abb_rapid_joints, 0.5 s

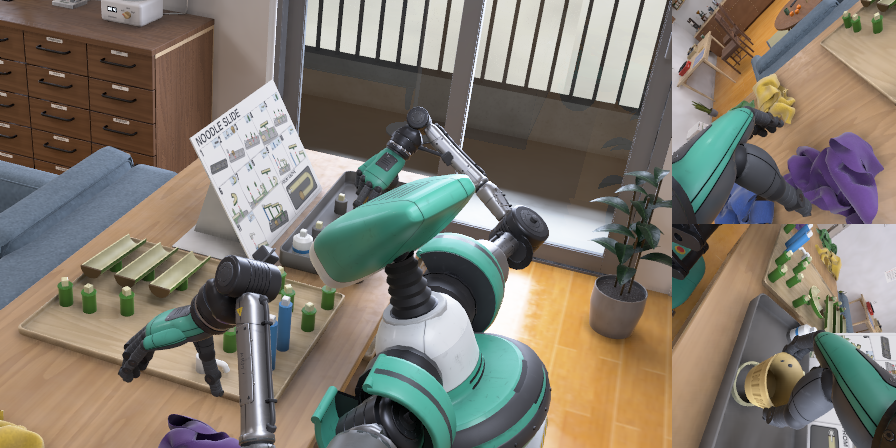R joints 131 112 -79 95 124 -102 -85, 368 -537 90, 26 -7 -96, 27 96 0, 62, tips 15 7 124, 24 83 125, 6 84 125, -10 42 56, -22 42 51. L joints 153 86 -74 131 103 -104 46, 397 289 206, 0 0 -100, -100 0 0, 96, tips 15 12 123, 21 -106 124, 4 -106 125, -13 -107 122, -28 -104 102. Torso joints 66. Base. Camera -65 1146 975, 25 -84 -47, -94 -33 9
T_ROB_R: MoveAbsJ [131.1,112.4,-79.0,94.7,123.9,-102.1,-85.4], vmax, fine, tool0;
T_ROB_R: g_MoveTo 62.0;
T_ROB_R: Set_thumb [15.0,6.6,124.4];
T_ROB_R: Set_index [23.8,83.4,125.4];
T_ROB_R: Set_middle [6.5,83.7,124.8];
T_ROB_R: Set_ring [-10.4,42.0,56.2];
T_ROB_R: Set_little [-22.0,42.0,51.1];
T_ROB_L: MoveAbsJ [153.3,86.5,-74.2,130.7,102.7,-104.1,45.8], vmax, fine, tool0;
T_ROB_L: g_MoveTo 96.0;
T_ROB_L: Set_thumb [15.1,12.0,123.1];
T_ROB_L: Set_index [21.1,-105.7,124.2];
T_ROB_L: Set_middle [4.0,-106.2,125.3];
T_ROB_L: Set_ring [-12.5,-106.9,121.5];
T_ROB_L: Set_little [-28.1,-104.4,102.2];
Set_torso [66.1];
Set_base [0.0,0.0,0.0];

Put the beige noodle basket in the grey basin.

T_ROB_R: MoveAbsJ [131.1,114.1,-84.9,97.2,123.0,-97.8,-87.2], vmax, fine, tool0;
T_ROB_R: g_MoveTo 47.4;
T_ROB_R: Set_thumb [16.0,26.7,123.3];
T_ROB_R: Set_index [22.8,73.3,124.5];
T_ROB_R: Set_middle [6.2,75.2,123.7];
T_ROB_R: Set_ring [-10.1,41.9,56.5];
T_ROB_R: Set_little [-21.5,41.6,51.3];
T_ROB_L: MoveAbsJ [153.4,86.4,-74.0,130.6,102.8,-104.2,45.8], vmax, fine, tool0;
Set_base [0.0,0.2,0.0];
